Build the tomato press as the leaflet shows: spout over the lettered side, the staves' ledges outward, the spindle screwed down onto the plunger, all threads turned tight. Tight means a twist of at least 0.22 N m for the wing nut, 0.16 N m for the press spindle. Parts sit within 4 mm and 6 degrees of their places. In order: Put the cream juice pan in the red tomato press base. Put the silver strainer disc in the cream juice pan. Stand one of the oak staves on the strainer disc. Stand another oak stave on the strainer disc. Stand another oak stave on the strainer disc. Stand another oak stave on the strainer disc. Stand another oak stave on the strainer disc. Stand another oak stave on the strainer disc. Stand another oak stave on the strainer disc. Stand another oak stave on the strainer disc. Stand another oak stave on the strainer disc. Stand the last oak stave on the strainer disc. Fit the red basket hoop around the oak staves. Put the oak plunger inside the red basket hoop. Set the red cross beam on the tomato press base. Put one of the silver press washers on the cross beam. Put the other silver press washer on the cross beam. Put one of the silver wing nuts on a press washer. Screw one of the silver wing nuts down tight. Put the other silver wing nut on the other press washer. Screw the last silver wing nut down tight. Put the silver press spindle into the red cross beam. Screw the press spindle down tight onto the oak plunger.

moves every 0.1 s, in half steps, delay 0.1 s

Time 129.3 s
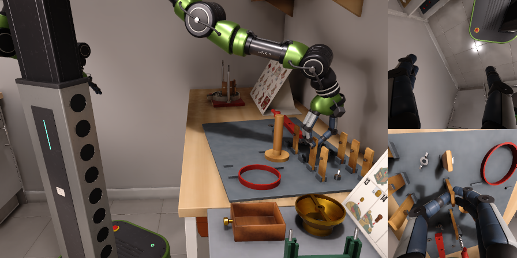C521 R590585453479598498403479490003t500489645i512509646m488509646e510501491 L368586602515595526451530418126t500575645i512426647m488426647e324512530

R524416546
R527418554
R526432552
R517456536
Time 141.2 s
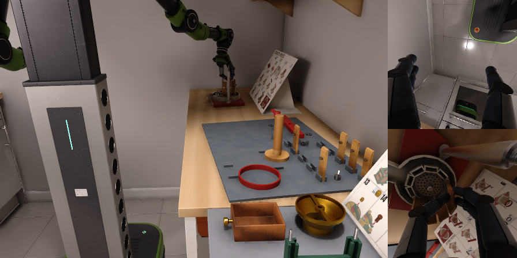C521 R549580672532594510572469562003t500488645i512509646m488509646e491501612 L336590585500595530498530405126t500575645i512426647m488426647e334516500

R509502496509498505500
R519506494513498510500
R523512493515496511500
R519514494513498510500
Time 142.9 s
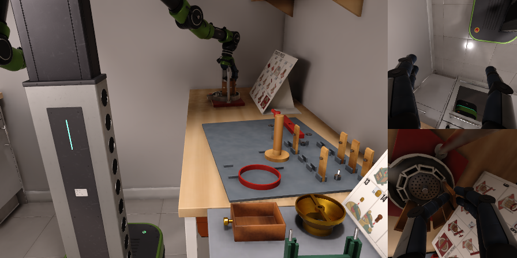C521 R553584671526595519573468560009t500486645i512512647m488512647e497497611 L336590585500595530498530405126t500575645i512426647m488426647e334516500

Rt500495501
hold
hold
Rt500499500
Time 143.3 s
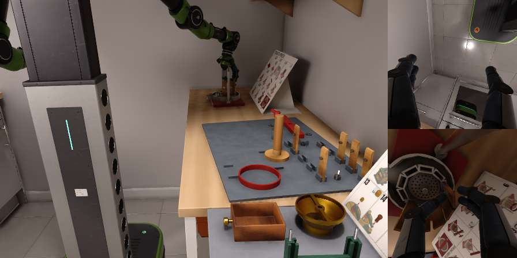C521 R553584671526595519573468560020t500481645i512518647m488518647e496497611 L336590585500595530498530405126t500575645i512426647m488426647e334516500

R499488498
R498476496
R504460488501508497500
R507448475500518496500
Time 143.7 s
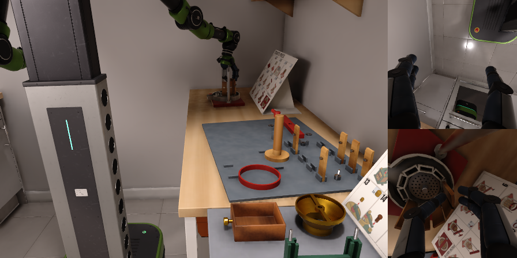C521 R554582671526595519573468560021t500480645i512519647m488519647e495500609 L336590585500595530498530405126t500575645i512426647m488426647e334516500

R517442454500538489500
R527440430502556484500
R535442407503574481500
R539442397502584480500
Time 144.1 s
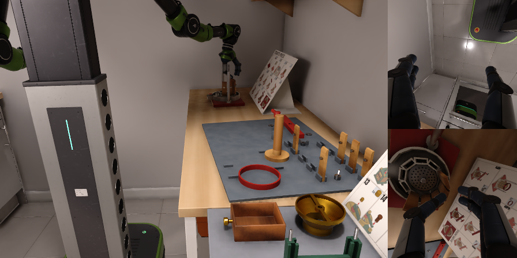C521 R557573663536593512583463541022t500480645i512519647m488519647e491510600 L336590585500595530498530405126t500575645i512426647m488426647e334516500

R542444389503592481500
R542446389503594481500
R544452388504596483500
R544456388505596485500
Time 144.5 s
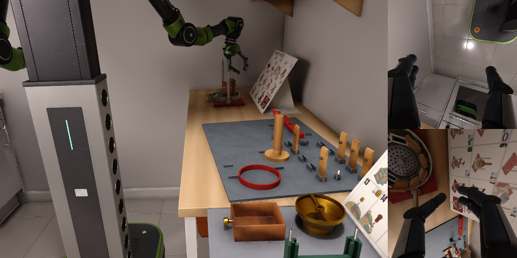C521 R564564646546588494589454500022t500480645i512519647m488519647e489515593 L336590585500595530498530405126t500575645i512426647m488426647e334516500

R547464389507596486500
R546470387508596488500
R547478389509596490500
R547484389511596491500
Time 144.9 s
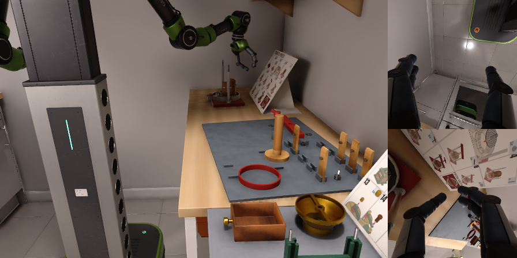C521 R573557624542585469566448446022t500480645i512519647m488519647e492517585 L336590585500595530498530405126t500575645i512426647m488426647e334516500

R549492389512596493500
R549498389515594494500
R549506389516594496500
R548514387517594495500
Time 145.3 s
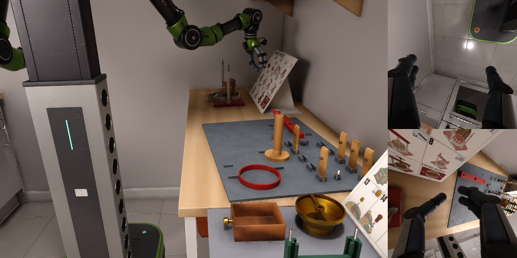C521 R582556605523587456523452416022t500480645i512519647m488519647e497516578 L336590585500595530498530405126t500575645i512426647m488426647e334516500

R548520387520594496500
R550526386523594497500
R550530386524592496500
R547536385525592498500
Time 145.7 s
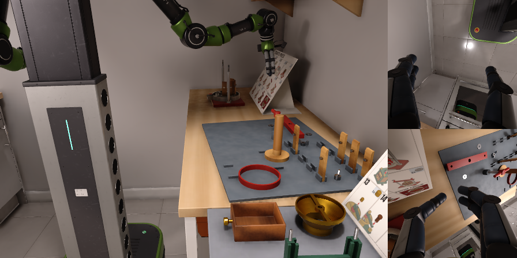C521 R589560588502591459478461411022t500480645i512519647m488519647e502515572 L336590585500595530498530405126t500575645i512426647m488426647e334516500

R546536387527588497500
R541536396527582497500
R532530417522564495500
R523520441516546496500
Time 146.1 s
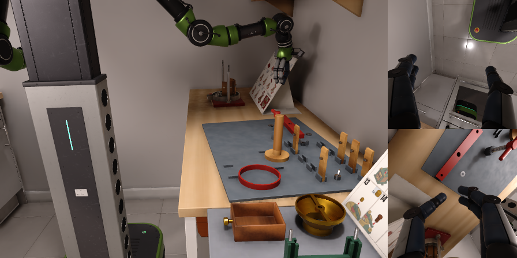C521 R597566569485596478434473430022t500480645i512519647m488519647e507511561 L336590585500595530498530405126t500575645i512426647m488426647e334516500

R510510468507524497500
R503504486504510498500
hold
R498498501
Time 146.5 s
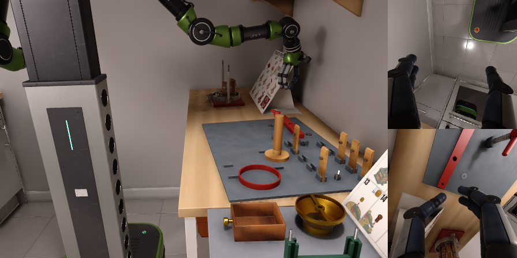C521 R600570562483598488420479443022t500480645i512519647m488519647e509510557 L336590585500595530498530405126t500575645i512426647m488426647e334516500

hold
hold
hold
B501500497
B505501486
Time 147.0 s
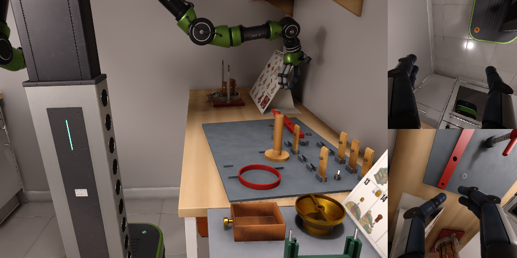C521 R600569561483598488420479443022t500480645i512519647m488519647e509510557 L336590585500595530498530405126t500575645i512426647m488426647e334516500

B511502471
B517503457
B521504445
B525505435
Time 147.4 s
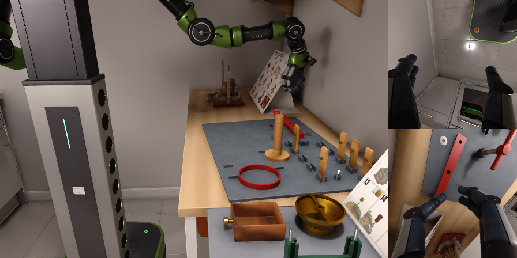C521 R601569543482598490414479453022t500480645i512519647m488519647e510510549 L341590597504595530487530406126t500575645i512426647m488426647e329516513

B527505429
B528504426
B527504426
B526504430
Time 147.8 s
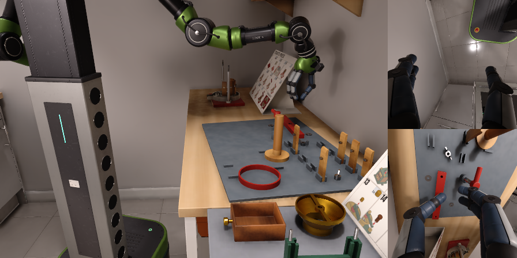C521 R597569514480598494407479470022t500480645i512519647m488519647e509510538 L352590616509595528470530410126t500575645i512426647m488426647e325516532

B523504438
B519503449
B514503462
B509502477
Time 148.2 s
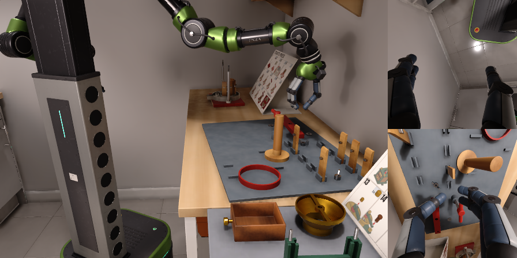C521 R589570487479598497403479487022t500480645i512519647m488519647e506510525 L366590631514596526454530417126t500575645i512426647m488426647e324516557

hold
hold
hold
hold
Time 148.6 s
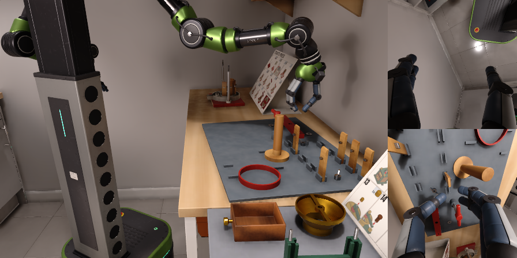C521 R588569485479598498403479489022t500480645i512519647m488519647e505510524 L367590632515595526452530417126t500575645i512426647m488426647e325516559

hold
hold
R496512500
R491526495500502500500
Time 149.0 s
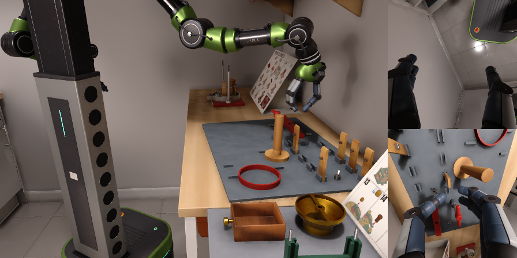C521 R588569485479598498403479489022t500480645i512519647m488519647e505510524 L367590632515595526452530417126t500575645i512426647m488426647e325516559

R487536490
R487536490500504500500
R491526495
hold
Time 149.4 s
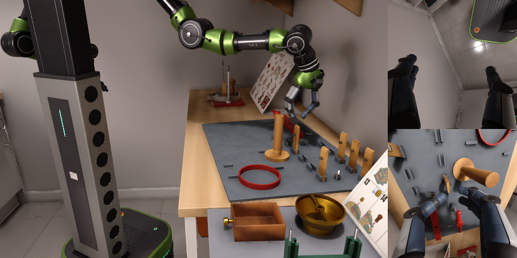C521 R586576483479598498403479490022t500480645i512519647m488519647e505511523 L367590632515595526452530417126t500575645i512426647m488426647e325516559

hold
hold
hold
hold
hold
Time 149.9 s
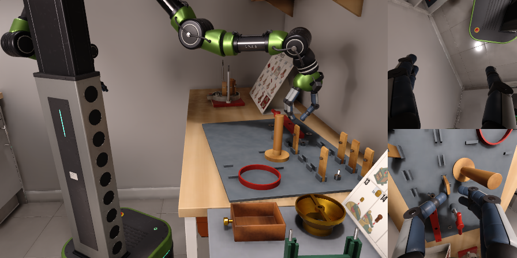C521 R586577483479598498403479491022t500480645i512519647m488519647e504511524 L367590632515595526452530417126t500575645i512426647m488426647e325516559

hold
R498506501
R500516500
R500530500
R502540499
R501542497499498498500
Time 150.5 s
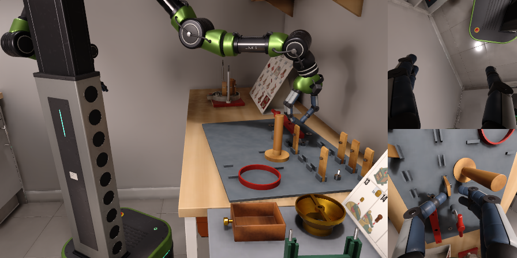C521 R586579483479598498403479491022t500480645i512519647m488519647e505510523 L367590632515595526452530417126t500575645i512426647m488426647e325516559

R499538498
R498528501
R496518502
R498508501
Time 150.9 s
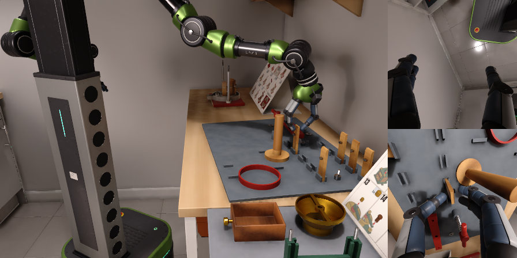C521 R586587483480598498403479490022t500480645i512519647m488519647e507508522 L367590632515595526452530417126t500575645i512426647m488426647e325516559

hold
hold
hold
Rt500504500i500495500m500495500
Rt500505500i500494500m500494500
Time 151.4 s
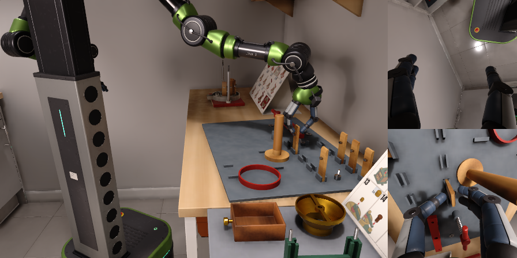C521 R586588482480598498403480490021t500480645i512519647m488519647e507508522 L367590632515595526452530417126t500575645i512426647m488426647e325516559

Rt500505500
Rt500505500i500494500m500494500
Rt500505500i500494500m500494500
Rt500505500i500494500m500494500
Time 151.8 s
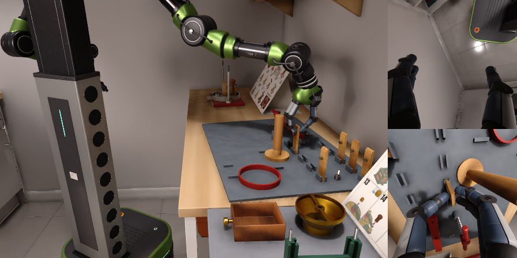C521 R586588482480598498403480490009t500486645i512512647m488512647e507508522 L367590632515595526452530417126t500575645i512426647m488426647e325516559

Rt500503500i500494499m500494499
Rt500503499i500497499m500497499
Rt500507496i500495497m500495497
Rt500511495i500492496m500492496
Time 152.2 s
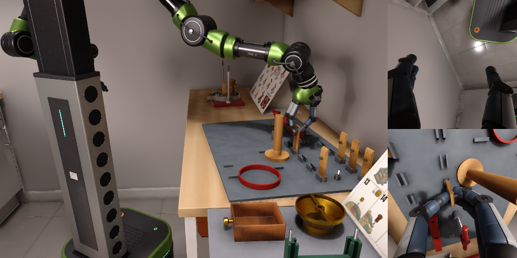C521 R586588482480598498403480490005t500487646i512509647m488509647e507508522 L367590632515595526452530417126t500575645i512426647m488426647e325516559

Rt500511495
R499488503i500491496
R500476506498496501500
R505462517496486502500
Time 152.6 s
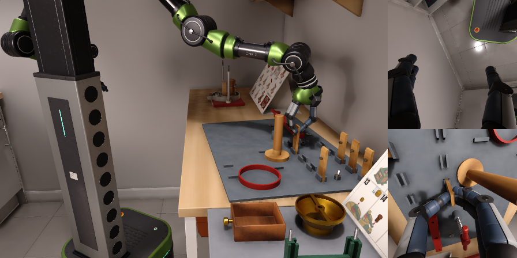C521 R586587482480598498403480490003t500488645i512509647m488509647e507508522 L367590632515595526452530417126t500575645i512426647m488426647e325516559

R511454530490470502500i500492497
R522454552483448501500
R533458569473428498500
R546460583465412495500
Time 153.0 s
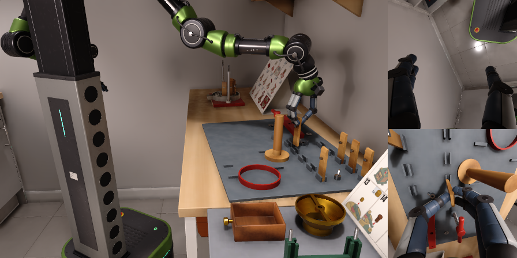C521 R589580488481597487407478471003t500488645i512509647m488509647e506512528 L367590632515595526452530417126t500575645i512426647m488426647e325516559

R552460593462404492500
R558454602459400489500
R557450611458398487500
R554444618456398484500
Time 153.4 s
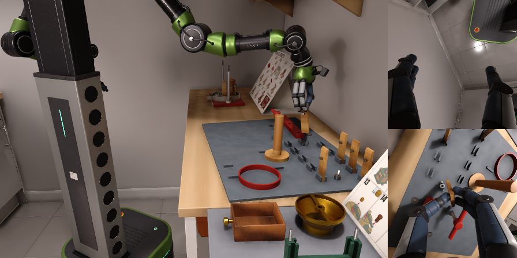C521 R599573503502591459434470431003t500488645i512509647m488509647e503517539 L367590632515595526452530417126t500575645i512426647m488426647e325516559

R551440626458400483500
R544434636458400483500
R536432643456402482500
R527430653455402480500
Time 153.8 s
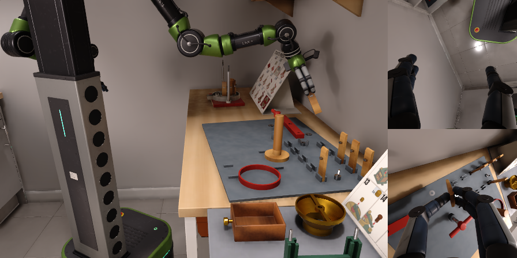C521 R608563522534579449473456414003t500488645i512509647m488509647e499520547 L367590632515595526452530417126t500575645i512426647m488426647e325516559

R521428658457404479500
R517428664460408478500
R515432670464414476500
R515434671469422474500
